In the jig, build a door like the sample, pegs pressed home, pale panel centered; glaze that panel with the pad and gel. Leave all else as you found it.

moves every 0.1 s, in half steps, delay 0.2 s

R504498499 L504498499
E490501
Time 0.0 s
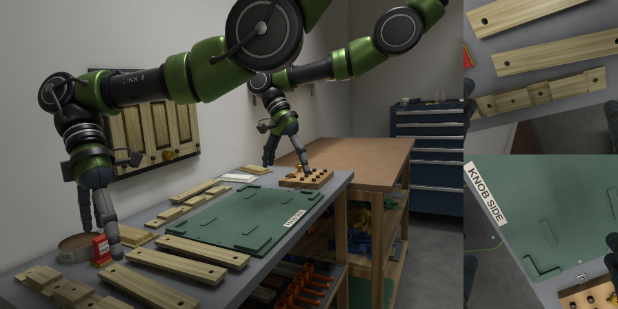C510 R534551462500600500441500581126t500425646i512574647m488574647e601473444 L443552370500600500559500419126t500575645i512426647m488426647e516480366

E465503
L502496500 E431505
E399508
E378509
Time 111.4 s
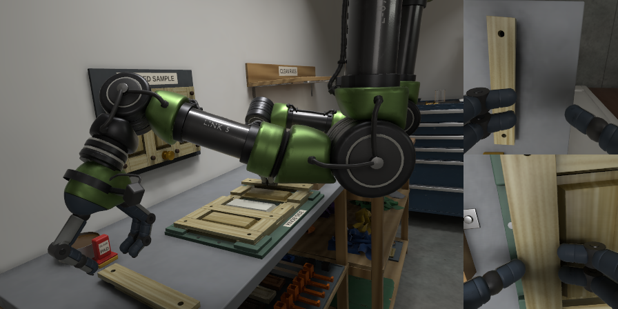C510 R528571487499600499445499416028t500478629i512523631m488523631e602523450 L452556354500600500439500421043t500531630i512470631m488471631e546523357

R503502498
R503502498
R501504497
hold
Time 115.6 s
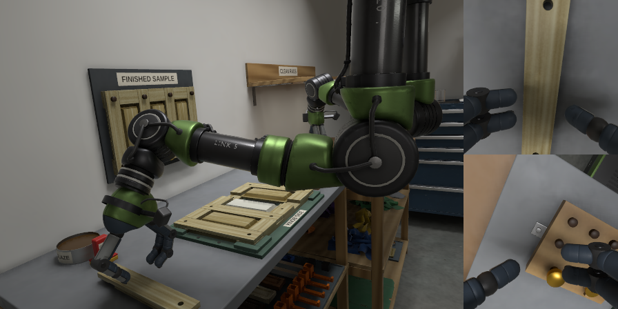C510 R574556537500600499500499400037t500473629i512526630m488526630e610523445 L456570371501600500439501421043t500531630i512470631m488471631e548523356

hold
hold
R501500497
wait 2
R501498497
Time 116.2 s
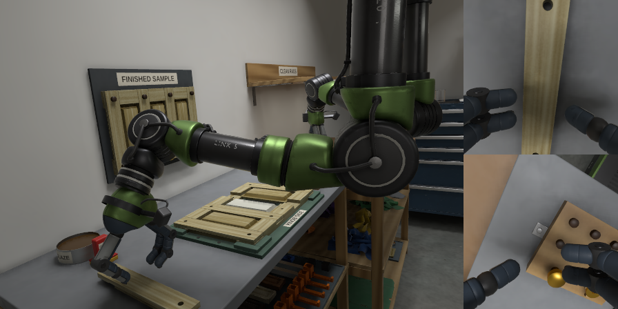C510 R574556537500600500500500400037t500473629i512526630m488526630e611523445 L456570371501600500439501421043t500531630i512470631m488471631e548523356

hold
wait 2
L500516500502498499500
L498532501
L498540501502496499500
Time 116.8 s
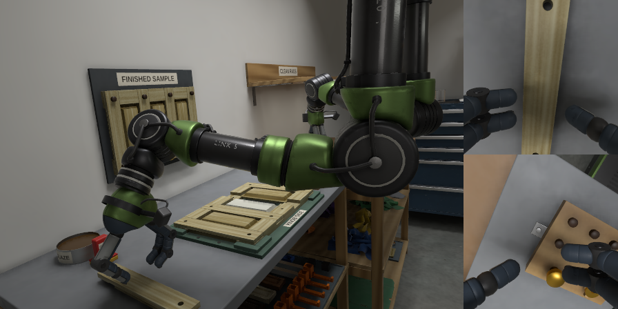C510 R574556537500600500500500400037t500473629i512526630m488526630e611523445 L456570371501600500439501421043t500531630i512470631m488471631e548523356

L500534500
L500520500
hold
hold
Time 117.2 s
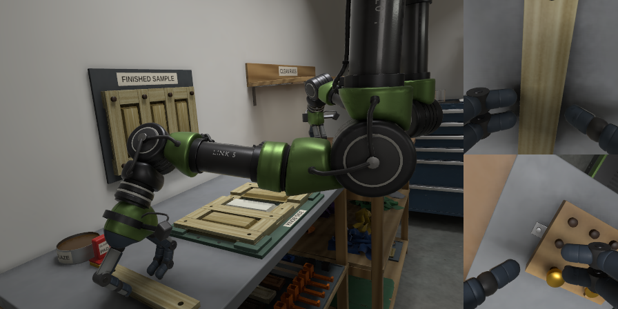C510 R574556537500600500500500400037t500473629i512526630m488526630e611523445 L456577371502600501440502420043t500531630i512470631m488471631e547523357

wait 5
L499498498t500492500i500509500m500508500
Lt500488500i500512500m500512500
Lt500488500i500512500m500512500
L502500499t500499498i500501498m500500499
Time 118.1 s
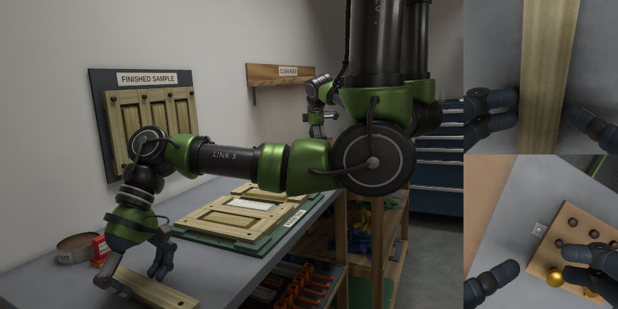C510 R574556537500600500500500400037t500473629i512526630m488526630e611523445 L455577371501600501440502420036t500527630i512474631m488474631e547523357

hold
Lt500501498
Lt500495499i500505499m500505499
hold
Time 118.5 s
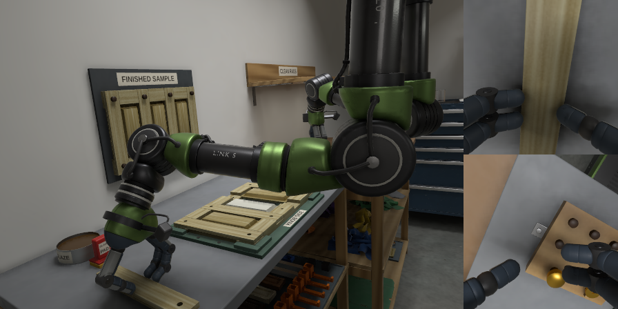C510 R574556537500600500500500400037t500473629i512526630m488526630e611523445 L455577371501600501440502420029t500523628i512477630m488477630e547523357

Lt500496500
Lt500495499
Li500506498m500506498
Lt500494498
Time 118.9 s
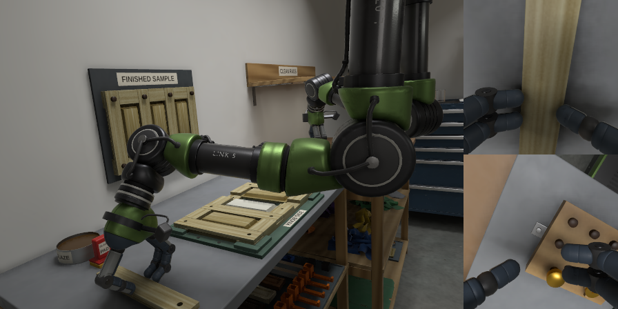C510 R574556537500600500500500400037t500473629i512526630m488526630e611523445 L455577371501600501440502420029t500523629i512477631m488477631e547523357

hold
Lt500493497i500507497m500507497
hold
Lt500491497i500508497m500508497
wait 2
Lt500490495i500510496m500509496
hold
Lt500489495m500510496
hold
Lt500488494i500511496m500511496
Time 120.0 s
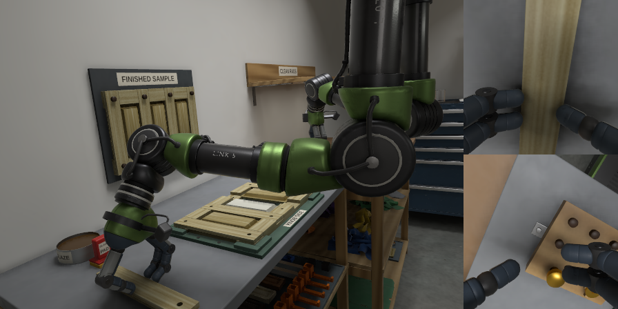C510 R574556537500600500500500400037t500473629i512526630m488526630e611523445 L455577371501600501440501420029t500522629i512477631m488477631e547523357

hold
L501496497503500498500t500487493i500512495m500512495
L501486497510500493500
L503460501522494486500t500486493i500513495m500513495
L508428509537486476500
L520418527548466471500t500484492i500514494m500513494
L537432552553444472500
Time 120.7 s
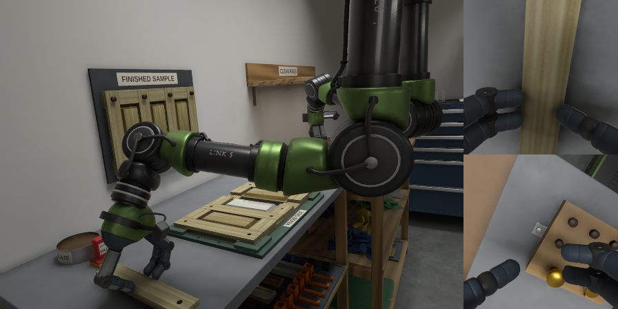C510 R574556537500600500500500400037t500473629i512526630m488526630e611523445 L456573371506599509442511419029t500523629i512477631m488477631e544523357

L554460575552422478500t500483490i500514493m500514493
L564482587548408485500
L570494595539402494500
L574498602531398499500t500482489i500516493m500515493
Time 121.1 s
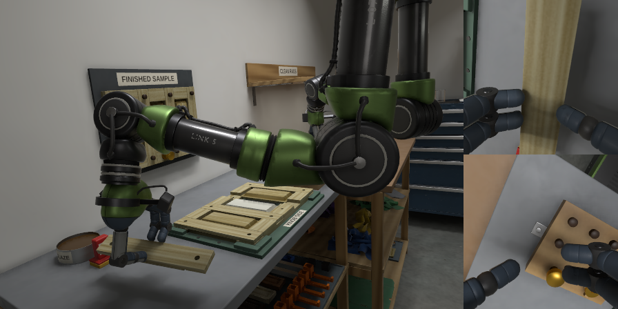C510 R574556537500600500500500400037t500473629i512526630m488526630e611523445 L462563382511590542475544413028t500523629i512477631m488477631e545523357

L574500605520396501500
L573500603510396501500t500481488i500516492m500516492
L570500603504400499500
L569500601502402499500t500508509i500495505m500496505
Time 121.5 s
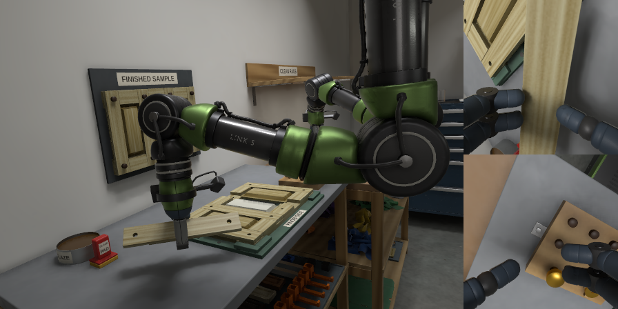C510 R574556537500600500500500400037t500473629i512526630m488526630e611523445 L472562397484582555521557421024t500521628i512479631m488479630e557523353

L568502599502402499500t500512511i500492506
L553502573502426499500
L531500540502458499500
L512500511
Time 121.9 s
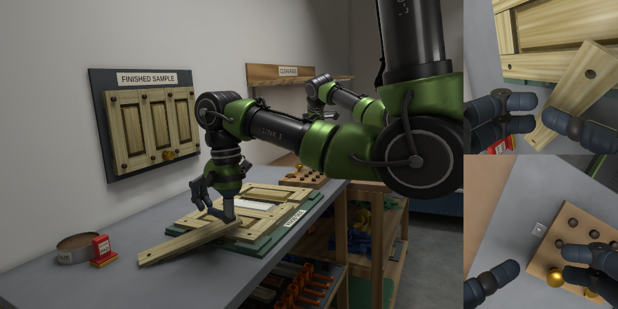C510 R574556537500600500500500400037t500473629i512526630m488526630e611523445 L484562417453581534565558451011t500514628i512486630m488486630e558522346

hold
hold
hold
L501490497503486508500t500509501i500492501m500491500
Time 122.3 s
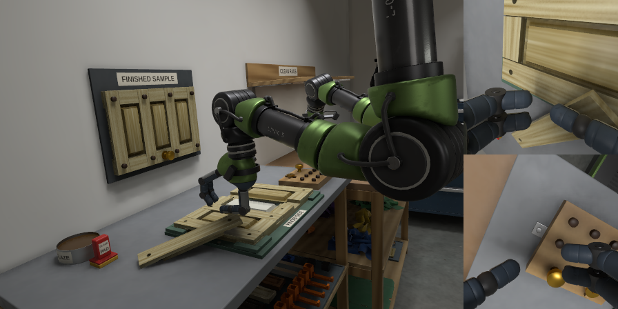C510 R574556537500600500500500400037t500473629i512526630m488526630e611523445 L486562420449581529570558460016t500517629i512484630m488485631e557522346

L498482494505468516500t500514501i500487501m500486500
L495482492504440517500t500512500i500488500
L491490489499418513500
L488496489496400508500
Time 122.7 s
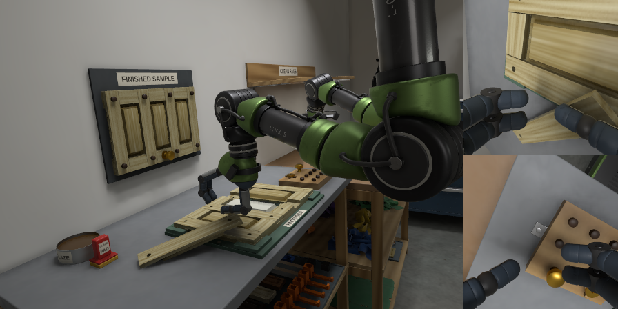C510 R574556537500600500500500400037t500473629i512526630m488526630e611523445 L486560419442578524571563469034t500527630i512476631m488476631e557522344

L484502487494394506500
L482502488493392504500
L481502486494392502500
L481500486498392494500
